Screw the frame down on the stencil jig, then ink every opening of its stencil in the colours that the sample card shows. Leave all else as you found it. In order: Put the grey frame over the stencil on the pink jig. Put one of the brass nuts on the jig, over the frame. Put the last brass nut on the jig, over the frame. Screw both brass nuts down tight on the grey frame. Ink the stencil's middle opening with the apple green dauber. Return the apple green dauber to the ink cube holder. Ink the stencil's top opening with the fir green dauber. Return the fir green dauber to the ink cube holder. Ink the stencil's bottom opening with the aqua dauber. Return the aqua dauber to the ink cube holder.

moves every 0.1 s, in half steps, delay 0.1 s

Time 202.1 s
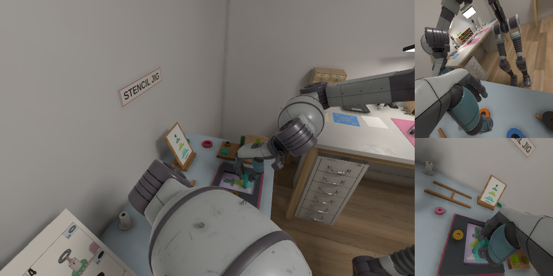C535 R541632387500600505424497565009t520543652i533573654m508571654e623590463 L511622321500600500415500448050t521477653i534407655m509406654e557548230

hold
R499500498
R500496500
R500500500
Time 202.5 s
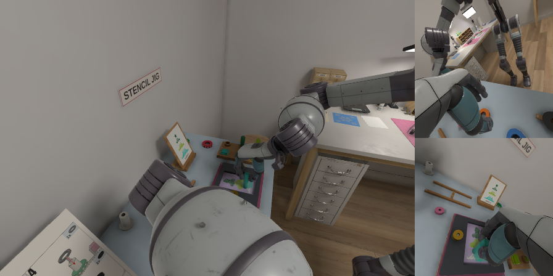C535 R541632387500600505424497564009t520543652i533573654m508571654e623590463 L511623321500600500415500448050t521477653i534407655m509406654e557548230

R500506500
hold
hold
R500496500
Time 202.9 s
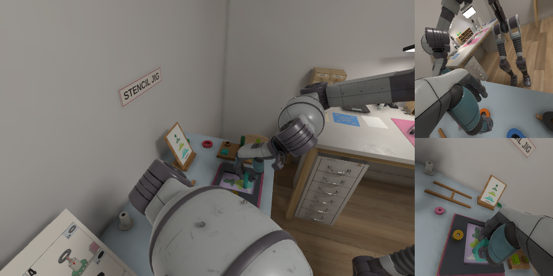C535 R541632387500600505424497564009t520543652i533573654m508571654e623590463 L511622321500600500415500448050t521477653i534407655m509406654e557548230

R499482503
R495456512
R494438517e493468513
R494452515
